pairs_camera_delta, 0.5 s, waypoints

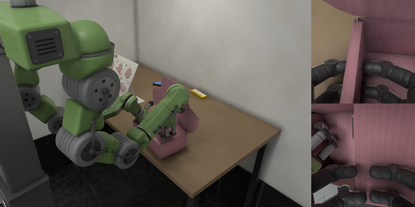R 23 128 1136, -25 63 73, 54 72 -44, 13, tips 18 -14 126, 18 15 124, -18 15 124, -18 -3 122. L -14 118 1325, 45 50 74, 62 42 -66, 5, tips 18 5 128, 18 -16 130, -18 -17 130, -18 4 128. Base. Camera 1541, 0 -87 -49

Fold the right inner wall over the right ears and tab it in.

R: position x=+45 y=-23 z=-62 rotation rx=+1.5 ry=+3.0 rz=-2.3 grip=+10 thumb thumb_x=+0 thumb_y=-7 thumb_z=+6 index index_x=+0 index_y=+3 index_z=+6 middle middle_x=+0 middle_y=+4 middle_z=+6 ring ring_x=+0 ring_y=-16 ring_z=+8 | L: position x=-1 y=+4 z=+0 rotation rx=-1.1 ry=-0.2 rz=-0.2 grip=-5 thumb thumb_x=+0 thumb_y=-9 thumb_z=-6 index index_x=+0 index_y=+20 index_z=-11 middle middle_x=+0 middle_y=+24 middle_z=-16 ring ring_x=+0 ring_y=-16 ring_z=-14 | base forward=+0 left=+0 turn_left=+0.0
